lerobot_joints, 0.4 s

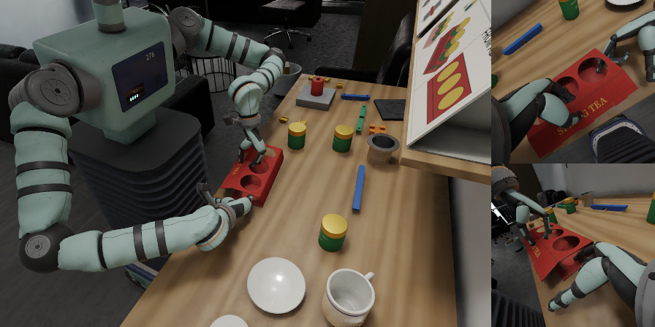R joints 40 49 -45 97 125 -61 25, 410 -78 18, -62 58 -54, 75 64 -17, 58, tips 13 -11 103, 13 83 105, 5 36 62. L joints 64 42 -61 121 91 -106 132, 384 35 48, -43 -28 -86, -88 -10 47, 7, tips 12 -30 103, 17 -51 104, 4 -49 104. Torso joints 213. Base. Camera 713 -520 606, -38 65 -66, 88 46 -5
{"right_j1.pos": 39.5, "right_j2.pos": 49.4, "right_j3.pos": -45.2, "right_j4.pos": 97.4, "right_j5.pos": 124.9, "right_j6.pos": -61.4, "right_j7.pos": 24.7, "right_grip.pos": 72, "right_thumb_x.pos": 12.6, "right_thumb_y.pos": -10.8, "right_thumb_z.pos": 103.0, "right_index_x.pos": 12.9, "right_index_y.pos": 83.4, "right_index_z.pos": 104.9, "right_middle_x.pos": 5.3, "right_middle_y.pos": 36.4, "right_middle_z.pos": 62.1, "left_j1.pos": 63.5, "left_j2.pos": 41.8, "left_j3.pos": -61.3, "left_j4.pos": 120.6, "left_j5.pos": 91.4, "left_j6.pos": -106.0, "left_j7.pos": 132.3, "left_grip.pos": 9, "left_thumb_x.pos": 12.0, "left_thumb_y.pos": -30.2, "left_thumb_z.pos": 102.9, "left_index_x.pos": 17.4, "left_index_y.pos": -50.7, "left_index_z.pos": 104.3, "left_middle_x.pos": 3.7, "left_middle_y.pos": -48.9, "left_middle_z.pos": 103.7, "t1.pos": 213.5, "forward.pos": 0.0, "left.pos": 0.0, "turn_left.pos": 0.0}

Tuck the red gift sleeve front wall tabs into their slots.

{"right_j1.pos": 40.3, "right_j2.pos": 49.6, "right_j3.pos": -46.7, "right_j4.pos": 96.9, "right_j5.pos": 124.3, "right_j6.pos": -62.2, "right_j7.pos": 26.8, "right_grip.pos": 54, "right_thumb_x.pos": 12.7, "right_thumb_y.pos": -10.9, "right_thumb_z.pos": 103.0, "right_index_x.pos": 3.8, "right_index_y.pos": 72.0, "right_index_z.pos": 104.9, "right_middle_x.pos": 5.4, "right_middle_y.pos": 36.5, "right_middle_z.pos": 61.9, "left_j1.pos": 61.9, "left_j2.pos": 40.8, "left_j3.pos": -65.0, "left_j4.pos": 126.6, "left_j5.pos": 74.5, "left_j6.pos": -109.8, "left_j7.pos": 138.3, "left_grip.pos": 0, "left_thumb_x.pos": 15.2, "left_thumb_y.pos": -45.4, "left_thumb_z.pos": 97.7, "left_index_x.pos": 17.2, "left_index_y.pos": -38.8, "left_index_z.pos": 101.0, "left_middle_x.pos": 3.7, "left_middle_y.pos": -45.9, "left_middle_z.pos": 103.0, "t1.pos": 212.7, "forward.pos": 0.0, "left.pos": -0.2, "turn_left.pos": 0.0}
